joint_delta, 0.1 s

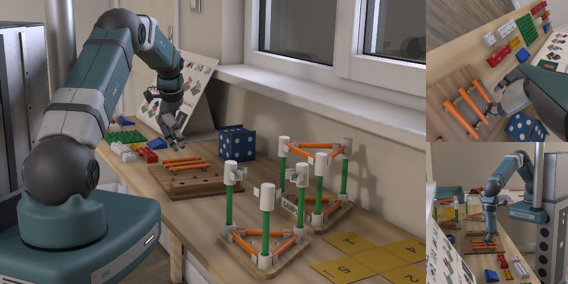R joints -102 49 64 50 -45, -63 646 815, 45 -8 -89, -70 59 -41, 17, tips 15 25 124, 15 70 125, 6 43 74. Torso joints 477. Base. Camera 610 -664 1248, -38 88 -28, 92 40 0

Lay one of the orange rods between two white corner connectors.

R501449631325530499t500499500i500501500m500500500 B500500500
